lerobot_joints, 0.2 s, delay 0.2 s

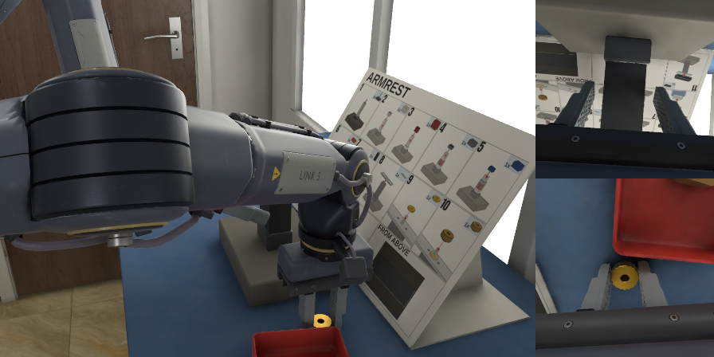R joints 20 71 42 69 -68 69 -53, 595 -166 12, 0 0 -100, -100 0 0, 29. L joints -27 57 3 113 44 -57 -32, 550 5 111, 87 0 -50, 0 100 0, 66. Torso joints 573. Base. Camera 369 -645 467, 27 87 -42, 95 -30 0
{"right_j1.pos": 19.8, "right_j2.pos": 70.9, "right_j3.pos": 42.3, "right_j4.pos": 69.1, "right_j5.pos": -67.8, "right_j6.pos": 68.5, "right_j7.pos": -53.1, "right_grip.pos": 26, "left_j1.pos": -26.5, "left_j2.pos": 57.2, "left_j3.pos": 2.9, "left_j4.pos": 113.2, "left_j5.pos": 43.9, "left_j6.pos": -56.7, "left_j7.pos": -32.3, "left_grip.pos": 60, "t1.pos": 573.2, "forward.pos": 0.0, "left.pos": 0.0, "turn_left.pos": 0.0}

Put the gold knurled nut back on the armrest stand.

{"right_j1.pos": 19.7, "right_j2.pos": 70.9, "right_j3.pos": 42.3, "right_j4.pos": 69.0, "right_j5.pos": -67.9, "right_j6.pos": 68.5, "right_j7.pos": -53.1, "right_grip.pos": 0, "left_j1.pos": -28.4, "left_j2.pos": 56.0, "left_j3.pos": 3.8, "left_j4.pos": 117.7, "left_j5.pos": 45.3, "left_j6.pos": -59.8, "left_j7.pos": -30.4, "left_grip.pos": 60, "t1.pos": 573.2, "forward.pos": 0.1, "left.pos": 0.1, "turn_left.pos": 0.0}
